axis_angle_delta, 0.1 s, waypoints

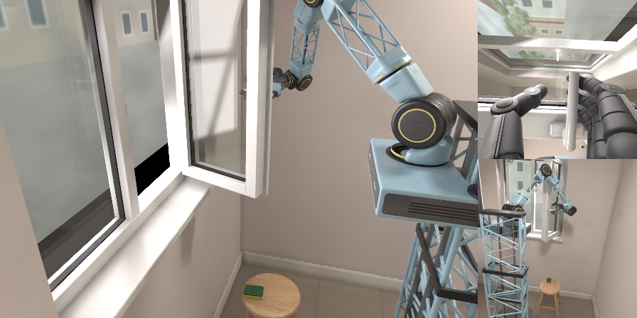R 613 -252 1492, 58 81 0, 0 1 -100, 36, tips 0 -31 176, 30 25 177, 0 28 178, -30 28 178. Camera 305 1012 1773, 24 -88 -41, -96 -27 0

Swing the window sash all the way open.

position: -0.4 -1.9 0.0; rotation: -0.16 -0.04 0.99 3.0; gripper: 3.6; thumb: 0.0 0.0 0.0; index: 0.0 -0.1 -0.1; middle: 0.0 -0.1 0.0; ring: 0.0 -0.1 0.0
